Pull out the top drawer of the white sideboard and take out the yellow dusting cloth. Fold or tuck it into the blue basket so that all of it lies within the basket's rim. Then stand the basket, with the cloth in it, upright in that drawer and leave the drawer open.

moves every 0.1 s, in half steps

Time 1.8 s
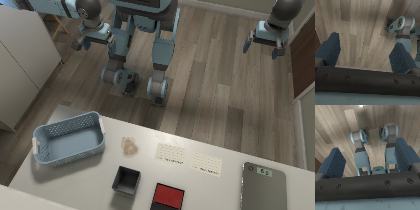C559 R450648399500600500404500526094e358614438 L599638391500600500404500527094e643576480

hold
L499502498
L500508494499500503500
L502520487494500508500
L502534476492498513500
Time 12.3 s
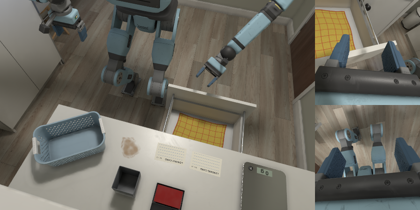C559 R418648418500600500404500526094e329616462 L560702404433543439427477565062e650611471

L435524471533520493500
L439520468534516488500
L442518465535514484500
L450512460531508479500
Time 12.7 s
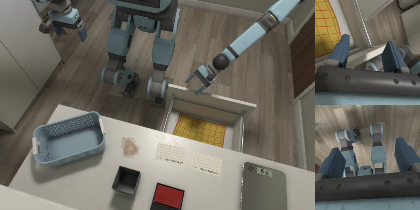C559 R418648418500600500404500526094e329616462 L546707397430561462434465566062e646621459

L480508446524502471500
L514502428519496464500
L533494421515490463500
L539486421513486464500e483520470
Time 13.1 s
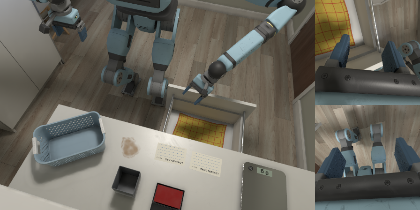C559 R418648418500600500404500526094e329616462 L546707382449581472424472559062e642626449

L539478428512484466500e485522474
L540474436513480468500e485518474
L540470442511480471500e485516475
L538468449509480476500e487514479
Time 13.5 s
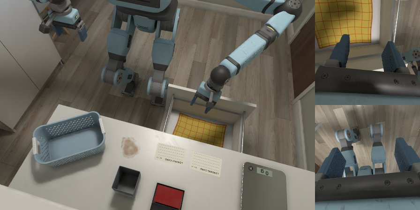C559 R418648418500600500404500526094e329616462 L555701367474593475412487545062e639631443

L535470459508480480500e487512481
L530472469509482482500e487510481
L524474477506486485500e489510485
L520480483504490488500e492508490
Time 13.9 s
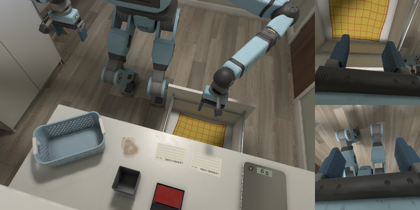C559 R418648418500600500404500526094e329616462 L561695360488597479406496533062e636633440

L515486489504492492500e496506495
L506492494
L501498497499498498500
hold
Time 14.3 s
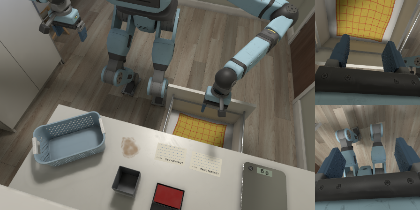C559 R418648418500600500404500526094e329616462 L564693358494598480404500528062e635634439

hold
L498506501500500500532
L498526501
L499552498
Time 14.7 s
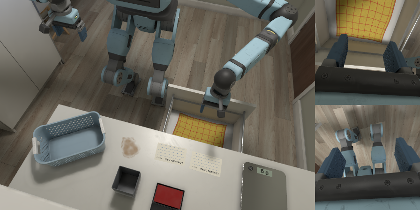C559 R418648418500600500404500526094e329616462 L564695358494598480404500528079e635635439

L501576496
L501592496
L498596494
L499598496500500500500
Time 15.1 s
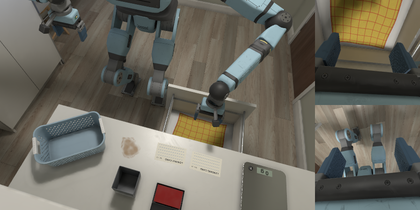C559 R418648418500600500404500526094e329616462 L564714357494598480404500528094e632642437

L497598497
L499596496e476536485
L499596496e477534487
L499598496
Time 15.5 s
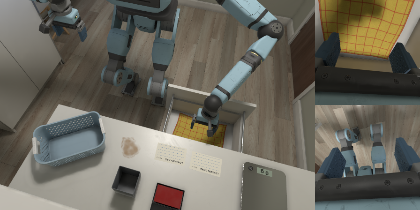C559 R418648418500600500404500526094e329616462 L563736356494598480404500528094e627650434

L498598494
L498596494
L499592496
L499584498
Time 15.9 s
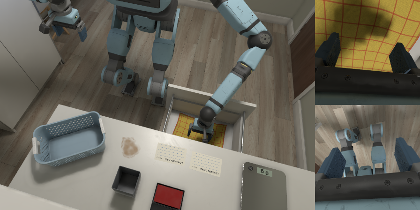C559 R418648418500600500404500526094e329616462 L563758355494598480404500528094e619661431

L499560498
L499536498
L499516498
hold
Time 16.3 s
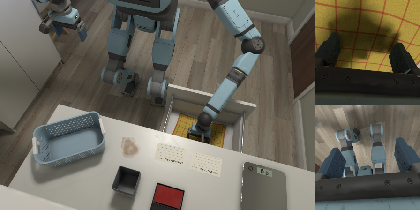C559 R418648418500600500404500526094e329616462 L563767355494598480404500528094e615666431

hold
hold
L500502500
L500508500
L500512500
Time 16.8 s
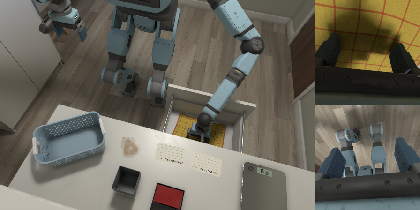C559 R418648418500600500404500526094e329616462 L563768355494598480404500528094e615667431

L500512500e497498497
L501510502
L500500500
hold
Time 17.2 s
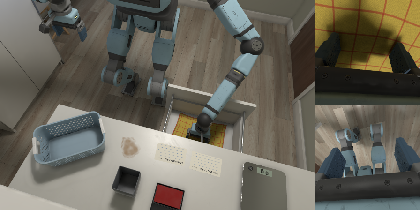C559 R418648418500600500404500526094e329616462 L563769355494598480404500528094e614667430

hold
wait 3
L502504499
L502506499500500500490
L501506502500500500490
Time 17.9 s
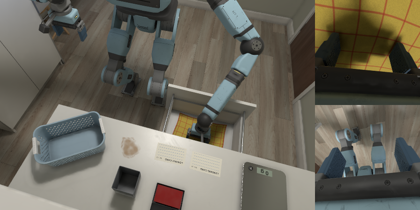C559 R418648418500600500404500526094e329616462 L563769354494598480404500528085e614667430

L501506502500502500490
L500506500500502500490
L500506500500500500490
L500506500500500500490
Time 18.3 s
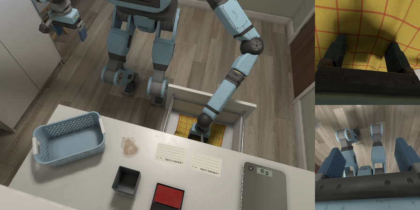C559 R418648418500600500404500526094e329616462 L563769354494598480404500529075e614667430

L500506500500502500490
L501506502500502500490
L501506502500500500490
L500506500500500500490
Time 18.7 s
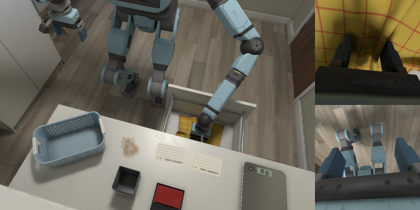C559 R418648418500600500404500526094e329616462 L563769355494598480404500529055e614667430

L500506500500502500490
L500506500500502500490
L501506502500500500490
L501506502500500500490
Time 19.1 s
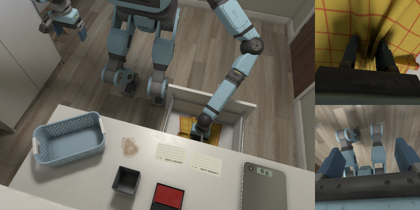C559 R418648418500600500404500526094e329616462 L563769354494598480405500530035e614667430

L500506500500502500490
L500506500500502500490
L500506500500500500490
L501506502500500500490
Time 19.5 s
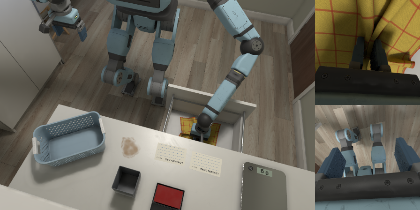C559 R418648418500600500404500526094e329616462 L563769354494598480405500531015e614667430

L501506502500500500492
L500506500500500500492
L500506500
hold
L501500502
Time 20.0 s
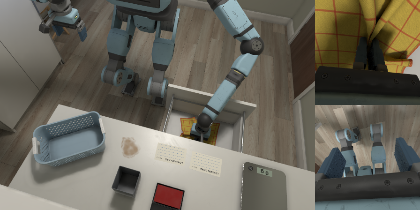C559 R418648418500600500404500526094e329616462 L563769355494598481405500531008e614667430

L501478502
L501450504498498501500
L501426504
L502416506500498500500
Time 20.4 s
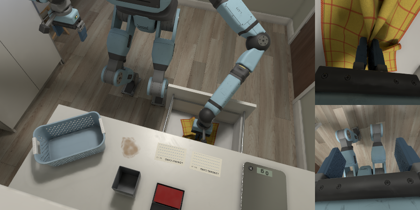C559 R418648418500600500404500526094e329616462 L563757355494598479405501530008e619662431

L502414506
L500414506
L499406504498502501500
L502402506498508501500
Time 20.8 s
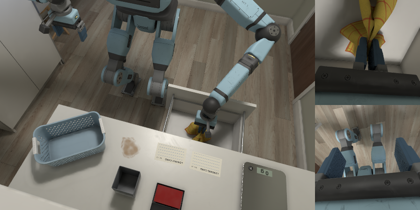C559 R418648418500600500404500526094e329616462 L563736357494598479405501531008e626652434

L502398506499510498500
L502396506499512498500
L502396506497514499500e525448513
L501394504498512501500
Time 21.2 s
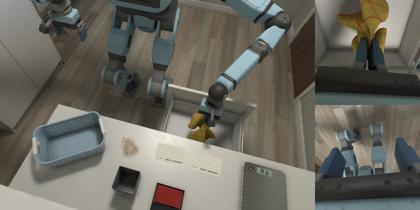C559 R418648418500600500404500526094e329616462 L564713358493597478408503539008e633641437

L500394506498512501500
L500396506497514499500
L495394504497514499500
L485396501497514499500
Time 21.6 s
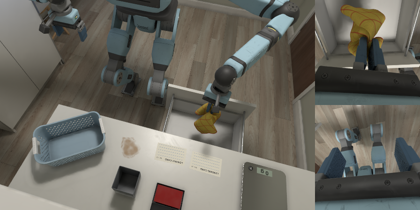C559 R418648418500600500404500526094e329616462 L563689359491597476413504549008e637633441

L473400496497514499500
L459406493497514499500
L442414490497516499500
L428424486497516499500e462502445
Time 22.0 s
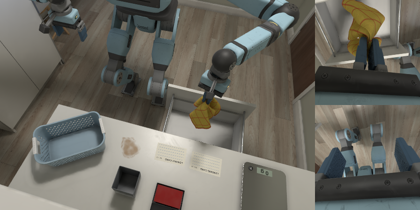C559 R418648418500600500404500526094e329616462 L552669358489596475419506558008e634632436

L416438482497516499500
L408452478497514499500
L404464478497512499500
L401472476496512499500
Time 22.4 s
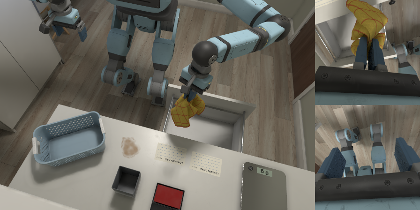C559 R418648418500600500404500526094e329616462 L532659353488596475426508566008e621634421

L399476475496514499500
L397478476497514499500
L397478476497512499500e416498440
L399476477496512499500e416494446
